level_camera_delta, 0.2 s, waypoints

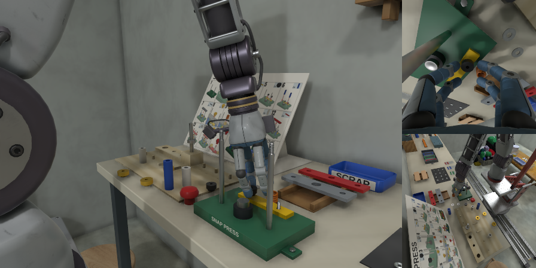R 110 231 537, 19 98 -9, 31 3 95, 31, tips 18 -23 147, 18 23 147, -18 23 147, -18 -23 147. Camera 1104, -1 22 97, 100 2 0

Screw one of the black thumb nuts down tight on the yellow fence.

R502503502502470501501t500500500i500500500m500500500r500500500
